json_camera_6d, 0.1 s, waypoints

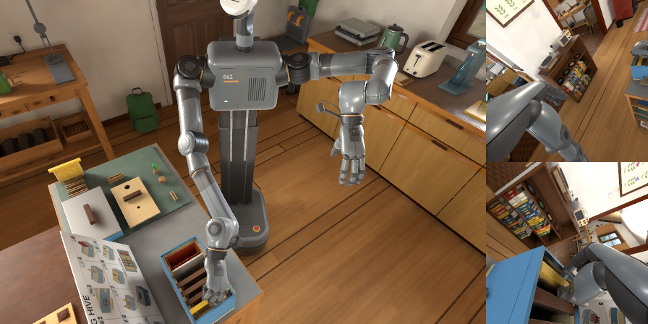R -104 427 901, -42 82 40, 32 54 -78, 4, tips 17 32 124, 25 60 126, 6 45 64, -14 43 57. L 298 16 887, -4 69 73, -9 -73 68, 96, tips 17 13 122, 29 -106 123, 6 -107 125, -18 -107 121. Base. Camera 1088, 3 -69 -73
{"right": {"position": [-0.104, 0.427, 0.901], "rotation": [0.850, 0.197, 0.488, 0.320, 0.542, -0.777], "gripper": 0.004, "thumb": [0.017, 0.032, 0.124], "index": [0.025, 0.060, 0.126], "middle": [0.006, 0.045, 0.064], "ring": [-0.014, 0.043, 0.057]}, "left": {"position": [0.298, 0.016, 0.887], "rotation": [-0.995, 0.044, -0.090, -0.093, -0.726, 0.681], "gripper": 0.096, "thumb": [0.017, 0.013, 0.122], "index": [0.029, -0.106, 0.123], "middle": [0.006, -0.107, 0.125], "ring": [-0.018, -0.107, 0.121]}, "base": [0.000, 0.000, 0.000]}

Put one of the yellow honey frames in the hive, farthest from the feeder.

{"right": {"position": [-0.105, 0.426, 0.900], "rotation": [0.851, 0.197, 0.487, 0.320, 0.541, -0.778], "gripper": 0.005, "thumb": [0.017, 0.031, 0.124], "index": [0.025, 0.061, 0.126], "middle": [0.006, 0.045, 0.064], "ring": [-0.013, 0.043, 0.057]}, "left": {"position": [0.298, 0.015, 0.887], "rotation": [-0.995, 0.043, -0.089, -0.093, -0.726, 0.682], "gripper": 0.096, "thumb": [0.017, 0.013, 0.122], "index": [0.029, -0.106, 0.123], "middle": [0.006, -0.107, 0.125], "ring": [-0.018, -0.107, 0.121]}, "base": [0.000, 0.000, 0.000]}
